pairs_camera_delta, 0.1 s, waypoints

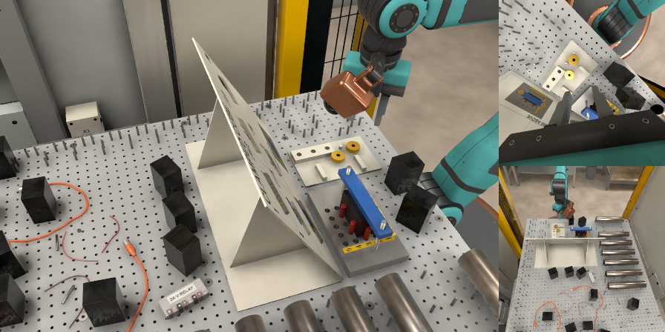R 223 -97 893, 0 70 71, 95 23 -23, 38. Base. Camera 726, 0 -69 -72

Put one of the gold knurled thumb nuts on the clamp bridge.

position x=+5 y=+16 z=+86 rotation rx=+0.9 ry=+14.3 rz=+15.0 | base forward=+1 left=-1 turn_left=+0.0
